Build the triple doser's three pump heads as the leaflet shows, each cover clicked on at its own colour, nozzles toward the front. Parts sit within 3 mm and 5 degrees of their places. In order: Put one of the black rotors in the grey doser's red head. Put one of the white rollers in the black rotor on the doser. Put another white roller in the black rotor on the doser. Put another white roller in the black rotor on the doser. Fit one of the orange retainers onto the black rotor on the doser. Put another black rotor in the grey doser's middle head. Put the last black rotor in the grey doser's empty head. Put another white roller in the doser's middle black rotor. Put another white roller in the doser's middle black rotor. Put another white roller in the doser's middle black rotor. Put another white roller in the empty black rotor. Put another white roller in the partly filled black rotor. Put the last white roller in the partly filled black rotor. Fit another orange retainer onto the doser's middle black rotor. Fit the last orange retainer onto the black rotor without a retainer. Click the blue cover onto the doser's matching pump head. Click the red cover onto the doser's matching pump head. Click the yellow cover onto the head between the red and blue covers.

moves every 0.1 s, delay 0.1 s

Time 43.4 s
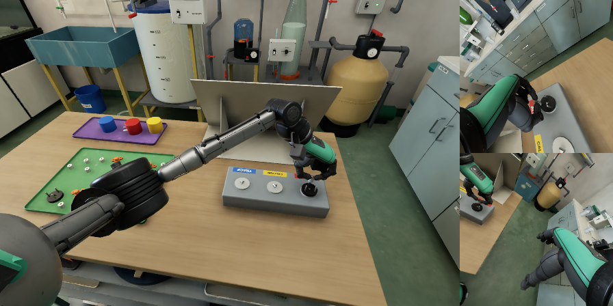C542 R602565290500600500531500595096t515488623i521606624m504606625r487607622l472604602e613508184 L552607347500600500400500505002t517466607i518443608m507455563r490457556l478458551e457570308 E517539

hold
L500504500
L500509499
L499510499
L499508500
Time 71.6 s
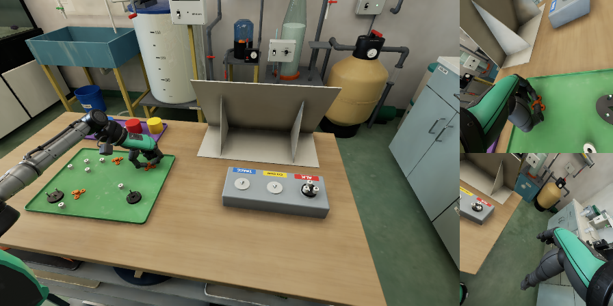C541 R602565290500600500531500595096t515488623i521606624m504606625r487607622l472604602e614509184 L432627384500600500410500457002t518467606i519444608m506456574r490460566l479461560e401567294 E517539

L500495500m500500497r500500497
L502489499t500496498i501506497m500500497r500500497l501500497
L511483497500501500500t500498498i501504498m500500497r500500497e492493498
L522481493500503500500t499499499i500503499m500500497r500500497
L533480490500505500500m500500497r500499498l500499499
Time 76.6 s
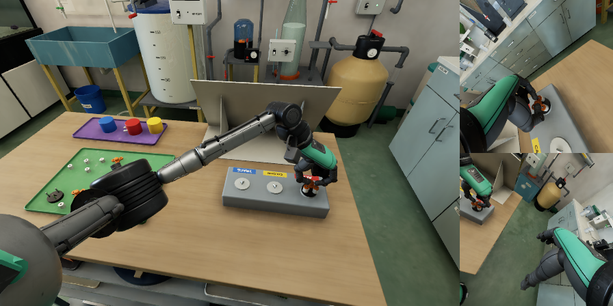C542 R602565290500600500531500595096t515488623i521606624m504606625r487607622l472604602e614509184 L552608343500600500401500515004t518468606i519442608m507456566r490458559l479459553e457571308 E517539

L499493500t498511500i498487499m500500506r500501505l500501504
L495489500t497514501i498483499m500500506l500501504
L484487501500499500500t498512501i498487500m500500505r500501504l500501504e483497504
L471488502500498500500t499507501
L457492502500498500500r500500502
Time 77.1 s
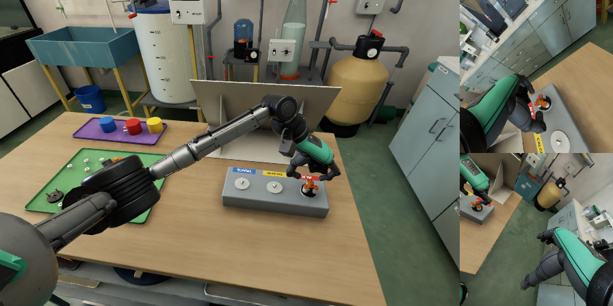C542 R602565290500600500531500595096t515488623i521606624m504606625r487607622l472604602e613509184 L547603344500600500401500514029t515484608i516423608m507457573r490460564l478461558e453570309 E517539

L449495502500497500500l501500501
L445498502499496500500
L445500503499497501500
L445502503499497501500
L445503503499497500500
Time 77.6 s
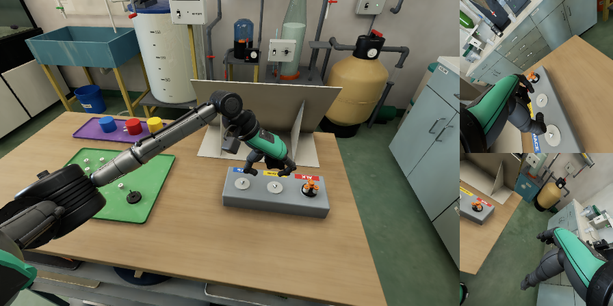C542 R602565290500600500531500595096t515488623i521606624m504606625r487607622l472604602e614509184 L519601345500600501400500509031t515485608i516422608m507456574r490460566l479461560e429572307 E517539

L444504502499497500500
L444504502499496501500
L444505503500496501500e459487480
L445506503500497500500e461484479
L445507503499497500500
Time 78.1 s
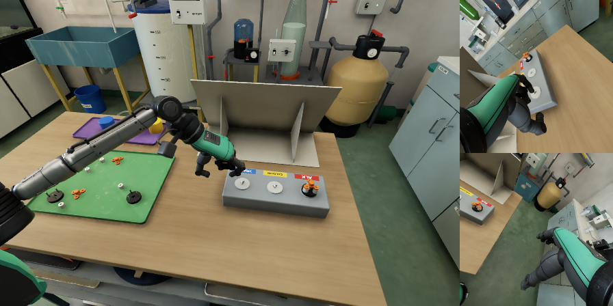C542 R602565290500600500531500595096t515488623i521606624m504606625r487607622l472604602e614509184 L489604347500600501400500502031t515485608i516422608m507456574r490460566l479461560e405568297 E517539

L445508502499497501500
L445509502499497501500
L446509502499497500500
L446510503500496500500
L446511503500496501500
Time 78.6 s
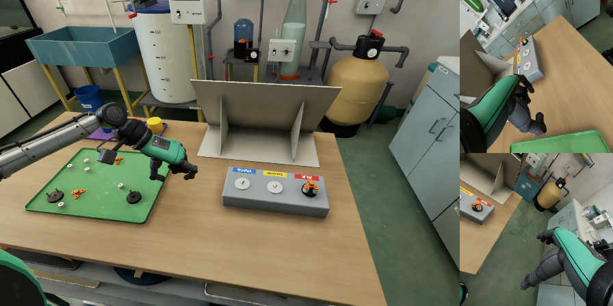C542 R602565290500600500531500595096t515488623i521606624m504606625r487607622l472604602e614509184 L459608349501600500400501495031t515485608i516422608m507457574r490460566l479461560e388558284 E517539

L447513502500497501500
L449514502500497500500
L456515501499497500500
L465516501
L477515501500499501500
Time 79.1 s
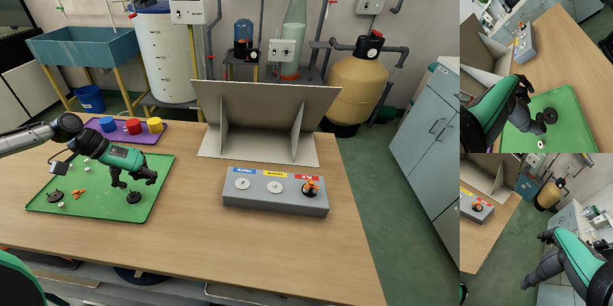C541 R602565290500600500531500595096t515488623i521606624m504606625r487607622l472604602e614509184 L433616351500600500401500489031t515485608i516422608m507457574r490460566l479461560e380545277 E517539

L488511500
L496506500
hold
hold
hold
hold
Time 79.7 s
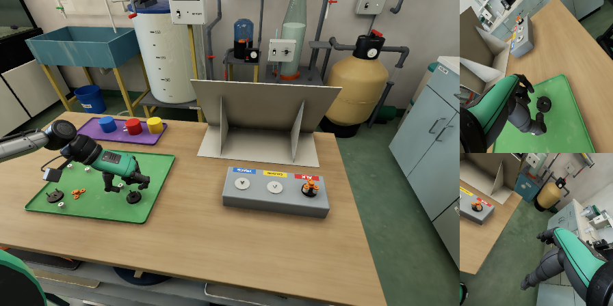C542 R602565290500600500531500595096t515488623i521606624m504606625r487607622l472604602e614509184 L428620351500600500401500488031t515485608i516422608m507457574r490460566l479461560e380546276 E517539

Le501509498
Le502518495
Le503524493
Le505528491
Le508531492
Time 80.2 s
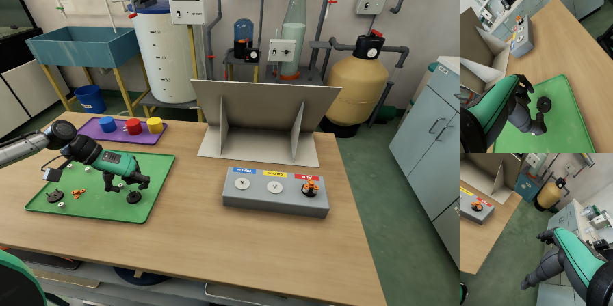C542 R602565290500600500531500595096t515488623i521606624m504606625r487607622l472604602e614508184 L428620351500600500401500488031t515485608i516422608m507456574r490460566l479461560e380552274 E517539

Le512534493
Le515536494
Le518535496
Le521533497
Le524531499
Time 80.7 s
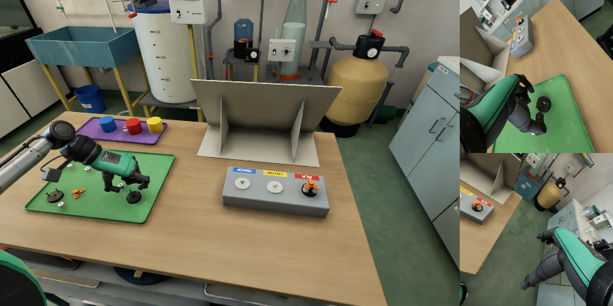C542 R602565290500600500531500595096t515488623i521606624m504606625r487607622l472604602e614509184 L428620351500600501401500489031t515485608i516422608m507456574r490460566l479461560e387571270 E517539

L500500500499500500500e522525501
Le512513501
hold
hold
L501504500500499500500
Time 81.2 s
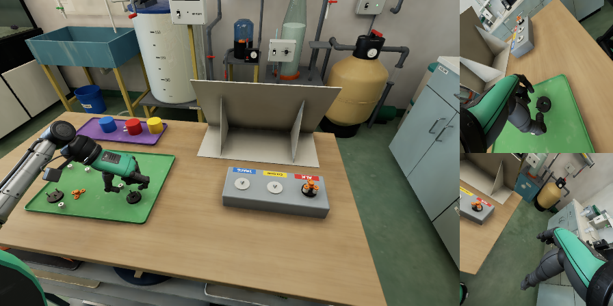C542 R602565290500600500531500595096t515488623i521606624m504606625r487607622l472604602e614509184 L428620351500600500401500489031t515485608i516422608m507456574r490460566l479461560e395581270 E517539

L501509500
L501513500500499500500
L500514500
L500513500
L500512500
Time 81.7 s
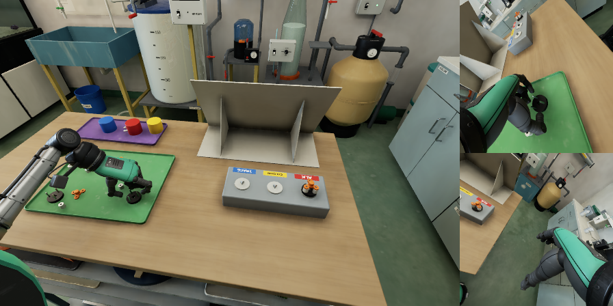C542 R602565290500600500531500595096t515488623i521606624m504606625r487607622l472604602e614509184 L428626351500600500401500487031t515485608i516422608m507456574r490460566l479461560e396582269 E517539

L500509499
L500505500
L500502500
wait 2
L500498500t501495499i500505500
L500496500500499500500
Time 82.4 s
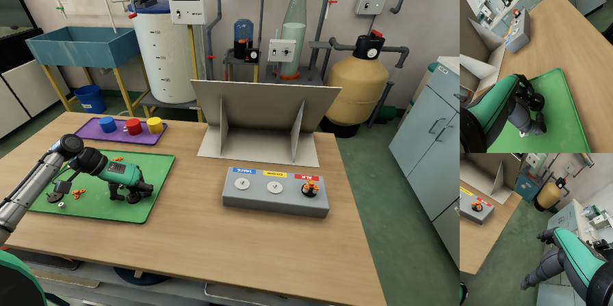C541 R602565290500600500531500595096t515488623i521606624m504606625r487607622l472604602e614509184 L428629351500600500401500487031t515485608i516422608m507456574r490460566l479461560e397583269 E517539

L500496500
Lt501497499i501505500
Lt501496500i501505500
Li501505500
Lt499501499i500501499
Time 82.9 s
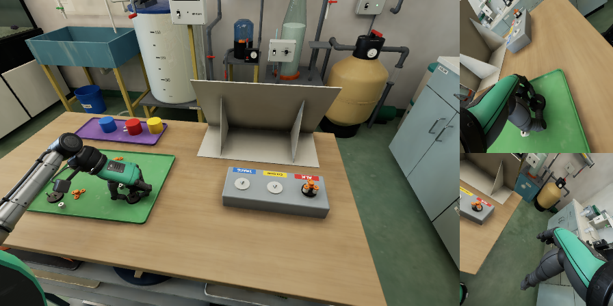C541 R602565290500600500531500595096t515488623i521606624m504606625r487607622l472604602e614509184 L428628351500600500401500486022t517480607i517429608m507456574r490460566l479461560e397583269 E517539

L500499500t499498498i500503498m500500499r500500499l500500499
L500495500t500496498i501504498m500500497r500500497l500500497
L501490500500499500500
L510484500500496500500i501506499m500500497r500500497
L521480500500493501500t500496499m500500497r500500497l501499498
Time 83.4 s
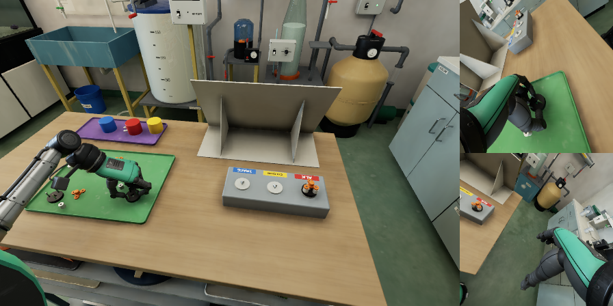C542 R602565290500600500531500595096t515488623i521606624m504606625r487607622l472604602e614509184 L429625351500600500401500485022t517479607i517429608m507456571r490460563l479461557e396583269 E517539

L534479500500488501500m500500497l501499498
L543481499501484500500m500500497r500500497l501499498
L548483499501482499500m500500497r500500497l500500498
L549485499500482499500
L550486499500482500500m500500497r500499497l500500498
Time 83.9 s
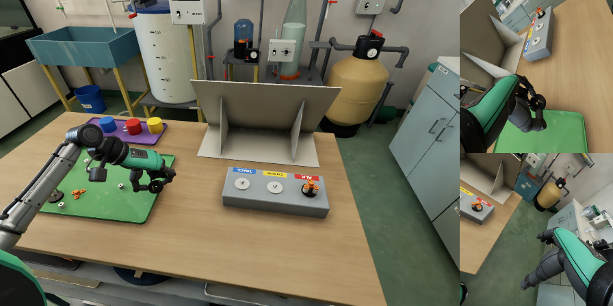C541 R602565290500600500531500595096t515488623i521606624m504606625r487607622l472604602e614509184 L450615350500600500409500459022t517479607i517429608m507456566r490460559l479460554e399586267 E517539

L551487499501481500500e520513507
L551489499501481499500e525514509
L552490499501481499500m500499498r499499499l500499499e528513512
L552491499501481500500e532512514
L551492499501482500500e537512515
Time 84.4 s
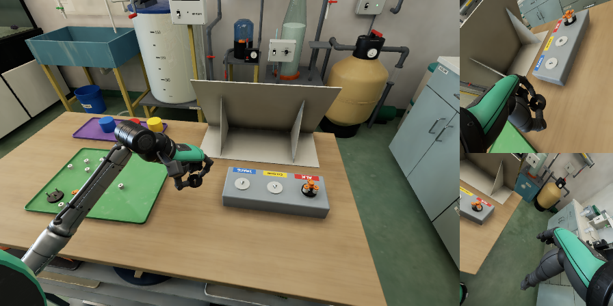C541 R602565290500600500531500595096t515488623i521606624m504606625r487607622l472604602e614509184 L478609349500600500428500430022t517479607i517429608m507456563r490458557l479459552e410592272 E517539

L551492499501482500500r500499499l500499499
L552493498500481500500
L552495498500481500500
L552497499501482500500
L551499499501482500500e543497514
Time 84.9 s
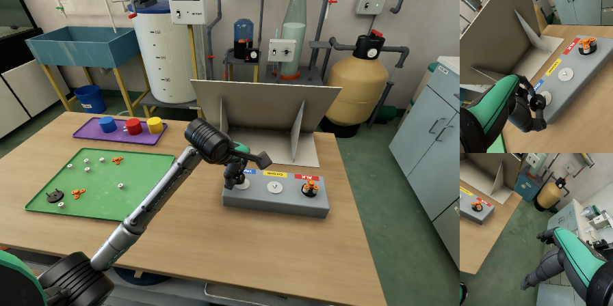C542 R602565290500600500531500595096t515488623i521606624m504606625r487607622l472604602e614509184 L506606348500600499457499410022t517479607i517429608m507455563r490457556l478458551e434597280 E517539

L549501499501483500500e533489521
L541505499501486500500e521486522
L531509500501490499500e514487518
L518511500500495499500e506492511
L507509499500498499500e499496506
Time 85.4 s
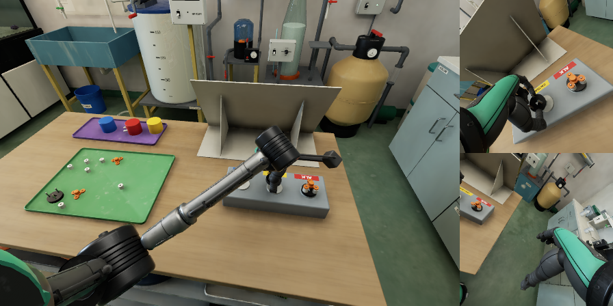C542 R602565290500600500531500595096t515488623i521606624m504606625r487607622l472604602e613509184 L528608347500600500481500402022t517479607i517429608m507455563r490457556l478458551e450592289 E517539

L501505499
L500502500
hold
hold
L499500501500500496500
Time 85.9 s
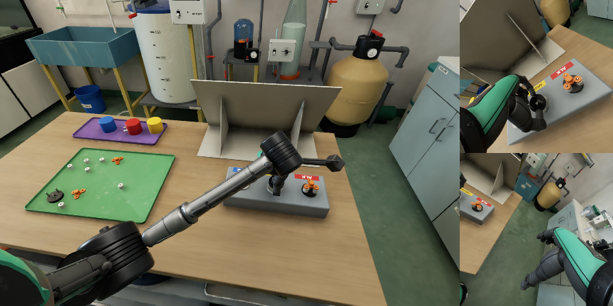C542 R602565290500600500531500595096t515488623i521606624m504606625r487607622l472604602e614509184 L529611347500600500482500402022t517479607i517429608m507455563r490457556l478458551e450591291 E517539

L498502501500499492500
L498506500
L499508500500500498500
L500509500
L500508500
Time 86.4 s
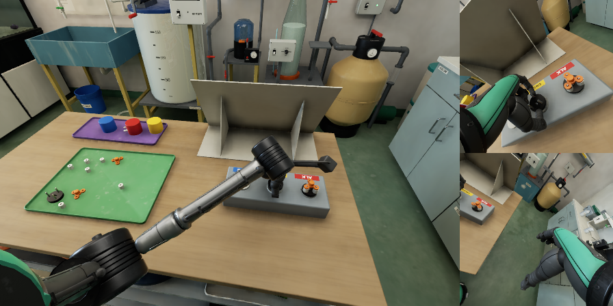C542 R602565290500600500531500595096t515488623i521606624m504606625r487607622l472604602e614509184 L529613348508600500483501402022t517479607i517429608m507455563r490457556l478458551e447593289 E517539

hold
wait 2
Lt499498499i500503499
L500499500t499500500i500501500
Lt500501500i500499500
Lt500502500i500498500
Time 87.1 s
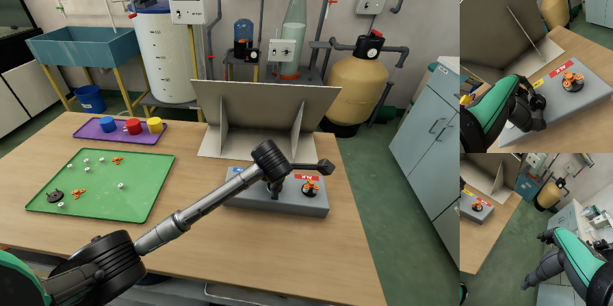C542 R602565290500600500531500595096t515488623i521606624m504606625r487607622l472604602e614509184 L529615348508600500483501402022t517479607i517429608m507455563r490457556l478458551e447593288 E517539

L500498500t500503500i500497500
L500496500t499506502i499492500m500501505r500502503l500500502
L500491500t499504501i499494500m500501506r500502506l501502505
L498487500m500500506r500501505l500502503
L489483500m500500506r500500503l501502505
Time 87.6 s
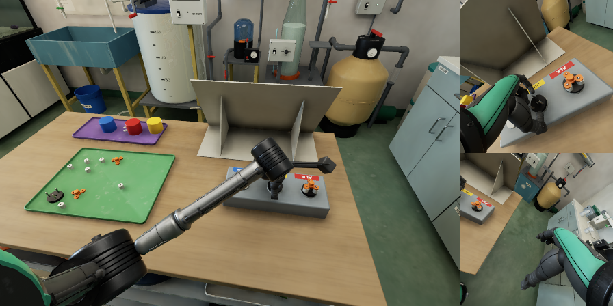C542 R602565290500600500531500595096t515488623i521606624m504606625r487607622l472604602e614509184 L529613348508600500483501402031t516485608i516422608m507456566r490459559l478459553e447593288 E517539

L476482500500501501500m499500506r500500502l500500503
L462485501500503501500r500500502
L451490501500503500500r500500502l500500502
L445494501500503501500m500500501r500500502l501501502e452496491
L444497501499504501500r500500502
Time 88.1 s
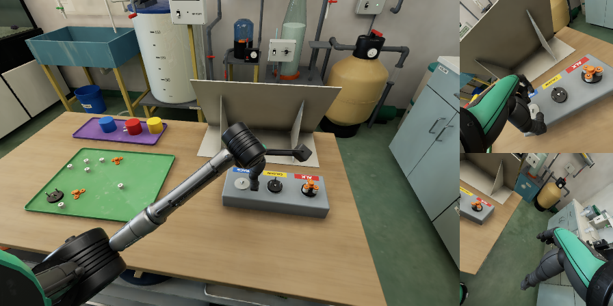C542 R602565290500600500531500595096t515488623i521606624m504606625r487607622l472604602e613509184 L513605348507600500480502402031t516485608i516421608m506456574r490459563l478460558e435593288 E517539

L444498502499504501500r500500502
L445499502500504501500
L445500501500504501500
L444501501499504501500
L444501501499503501500
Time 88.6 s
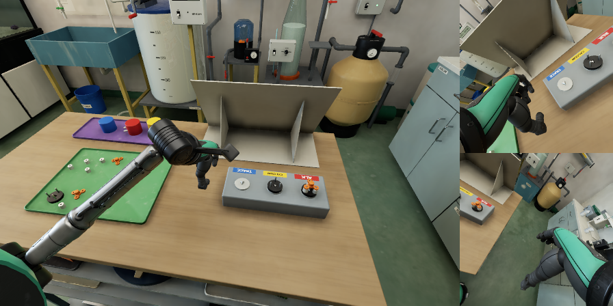C541 R602566290500600500531500595096t515488623i521606624m504606625r487607622l472604602e614509184 L483604349506600500472502404031t516485608i516421608m506456574r490459565l479461560e409588279 E517539

L445502501500503501500
L445502501500504502500
L445502501500504502500
L445503501500504501500e482488471
L445504501499503501500
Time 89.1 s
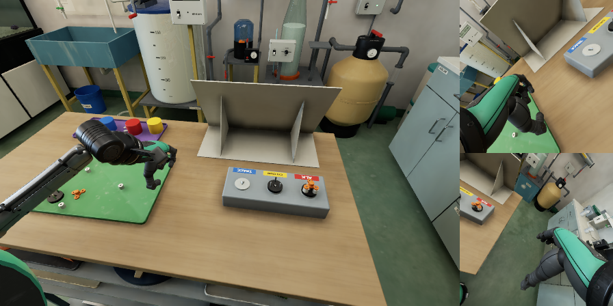C541 R602565290500600500531500595096t515488623i521606624m504606625r487607622l472604602e614509184 L453605350504600500466501406031t516485608i516421608m506456574r490459565l479461560e389576264 E517539

L445504501499503501500
L445504501500504501500
L445506501500504501500
L445506501499503502500
L445506501499503502500
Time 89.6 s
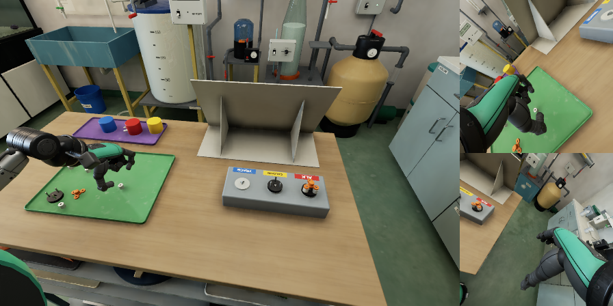C542 R602565290500600500531500595096t515488623i521606624m504606625r487607622l472604602e614509184 L423607351503600500459501409031t516485608i516421608m506456574r490459565l479461560e385574251 E517539

L445507501500504501500
L445508501500504501500
L446508501500504502500
L447509501500504502500
L448511501500503501500
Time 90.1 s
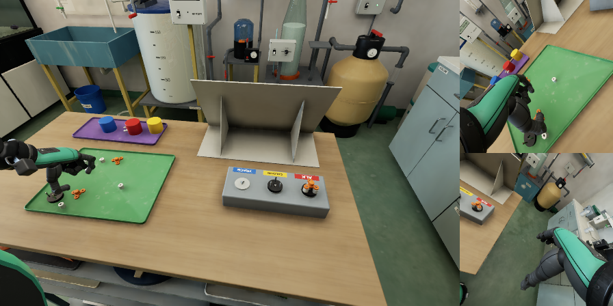C542 R602565290500600500531500595096t515488623i521606624m504606625r487607622l472604602e614509184 L392611353501600500453500412031t516485608i516421608m506456574r490459565l479461560e384572250 E517539

L455512501500503501500
L464513500
L476512500500501501500
L487510500500501501500
hold
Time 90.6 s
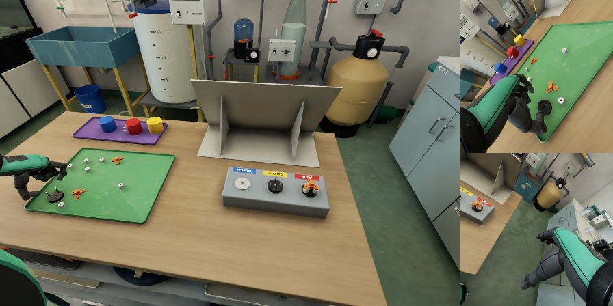C542 R602565290500600500531500595096t515488623i521606624m504606625r487607622l472604602e614509184 L370618353500600500449500414031t516485608i516421608m506456574r490459565l479461560e383570256 E517539

L499501500
L500500500
hold
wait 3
L501500501
hold
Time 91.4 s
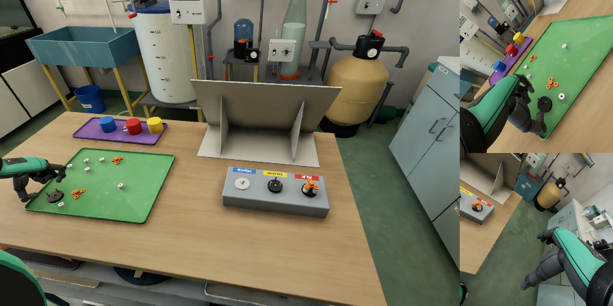C542 R602565290500600500531500595096t515488623i521606624m504606625r487607622l472604602e614509184 L369620353500600500448500414031t516485608i516421608m506456574r490459565l479461560e383571256 E517539

hold
hold
L500506499
L500514499500499500500
L500517499
L500516499
